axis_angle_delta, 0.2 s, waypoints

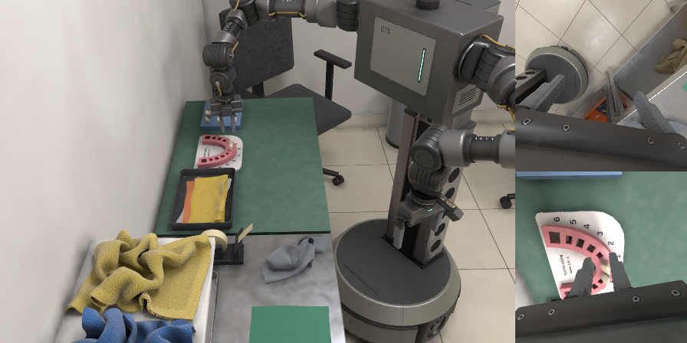R 447 -469 88, 0 0 -100, -91 42 0, 26. L 379 328 148, 0 -1 -100, 99 -14 0, 108. Base. Camera 1190 850 1096, -42 -65 -63, -82 58 -5

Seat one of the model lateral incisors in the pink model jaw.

right position: -3.5 -8.0 0.0; rotation: 0.00 0.00 -1.00 2.5
left position: -0.1 0.0 0.1; rotation: 0.07 0.02 1.00 0.6
base: 0.0 0.0 0.0
